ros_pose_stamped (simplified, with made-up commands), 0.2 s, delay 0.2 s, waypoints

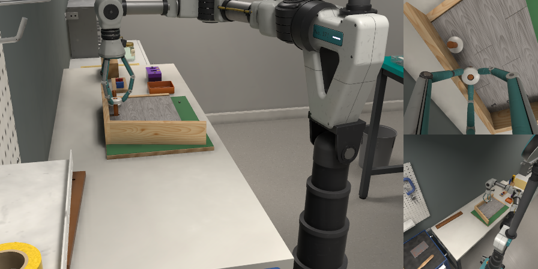R 480 -552 84, 0 0 -100, -35 94 0, 38, tips 0 -25 199, 22 12 199, -22 13 199. Base. Camera 783 961 614, -35 -85 -40, -93 37 1
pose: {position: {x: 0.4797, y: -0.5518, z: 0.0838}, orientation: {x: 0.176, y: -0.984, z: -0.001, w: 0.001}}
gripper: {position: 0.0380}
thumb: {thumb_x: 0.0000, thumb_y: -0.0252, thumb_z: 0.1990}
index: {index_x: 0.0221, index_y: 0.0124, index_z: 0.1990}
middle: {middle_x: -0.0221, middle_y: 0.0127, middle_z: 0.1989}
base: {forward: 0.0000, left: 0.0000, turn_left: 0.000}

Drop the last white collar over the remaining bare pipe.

pose: {position: {x: 0.4795, y: -0.5515, z: 0.0792}, orientation: {x: 0.176, y: -0.984, z: -0.001, w: 0.001}}
gripper: {position: 0.0489}
thumb: {thumb_x: 0.0000, thumb_y: -0.0312, thumb_z: 0.1991}
index: {index_x: 0.0277, index_y: 0.0158, index_z: 0.1992}
middle: {middle_x: -0.0278, middle_y: 0.0158, middle_z: 0.1990}
base: {forward: -0.0002, left: -0.0003, turn_left: 0.001}
